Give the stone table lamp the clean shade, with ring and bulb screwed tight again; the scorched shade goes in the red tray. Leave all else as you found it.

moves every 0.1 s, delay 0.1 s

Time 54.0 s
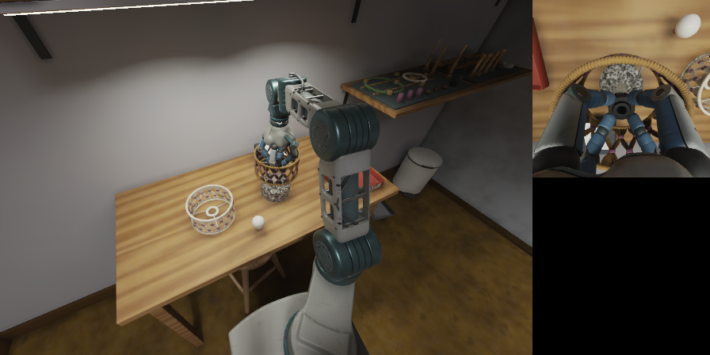C545 R511631406500600501400500500035t500474656i527500657m500528657r473500656e536557339 E482545

R501499501500445500500
R500499501500445500500
R500499501501445500500e505504501
R500499501501445500500
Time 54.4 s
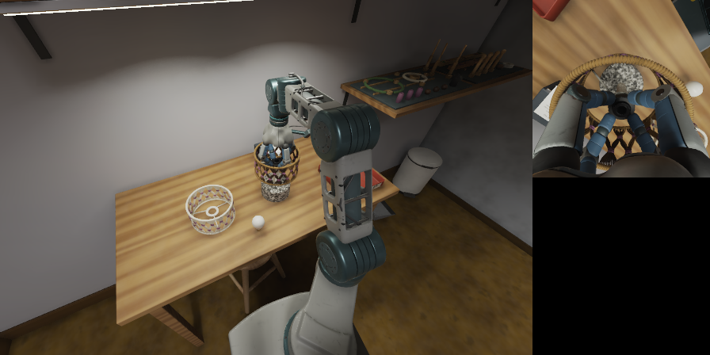C545 R511631406500600500431500428035t500474656i527500657m500528657r473500656e538558340 E482545

R500499501501449500500
R500499501500468500500
R500499501500488500500
hold
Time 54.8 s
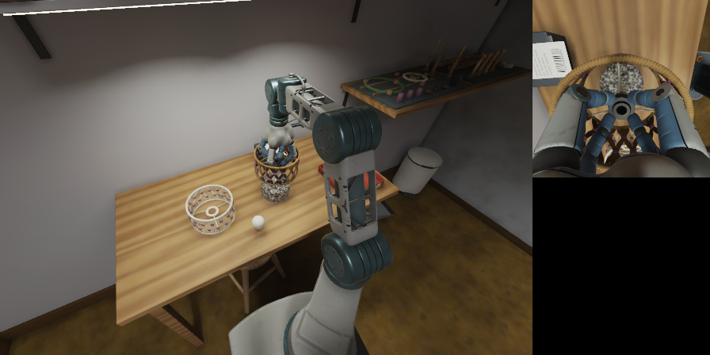C545 R510631406500600500464500407035t500474656i527500657m500528657r473500656e538559340 E482545

hold
R500499501500502500500t500514494i475500487m500475487r524500488
R500499501500504500500t500505499i491500497m500491497r508500497
R500499500500506500500t500499500i501500500m500501500r499500500
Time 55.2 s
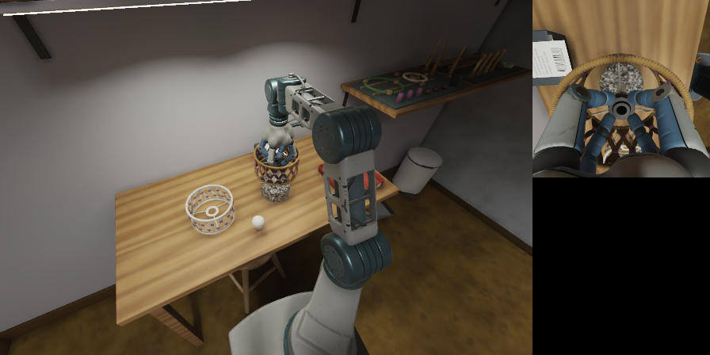C545 R510631406500600500462500408036t500474656i527500657m500528657r473500657e538559340 E482545

R500499500501512500500t500497500i503500500m500503500r497500500
R500500500500528500500t500497500i503500500m500503500r497500500
R500500500500544501500
R499500500500552501500
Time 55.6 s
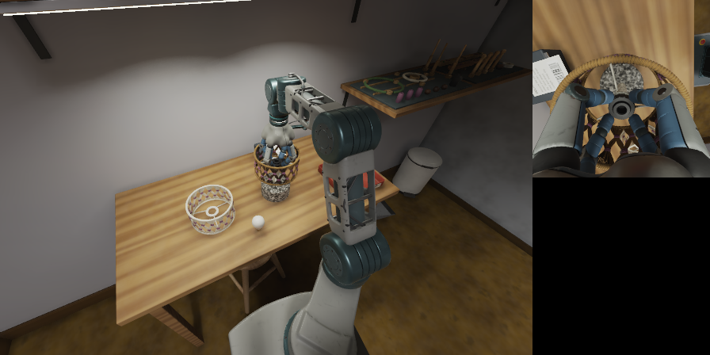C545 R510631406500600501430500428043t500470656i531500657m500532657r469500657e538558339 E482545

R499500499500554500500
R500500499500554500500t500499500i502500500r499500500
R500500500500554500500t500498500m500501500
R500500500499554501500r499500500e499500501
